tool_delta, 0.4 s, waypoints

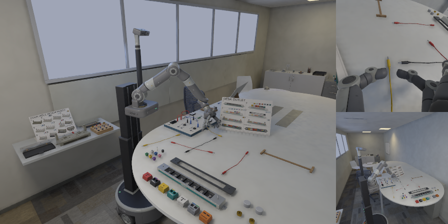R 392 732 1569, 31 65 -69, -85 -13 -51, 21, tips 0 -23 158, 30 124 157, 0 21 160, -30 123 158. Base. Camera 798, -1 35 94, 100 2 0

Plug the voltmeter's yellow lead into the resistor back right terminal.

R496494562500500501501t500500501i500500500m500501501r500502498 B500500500
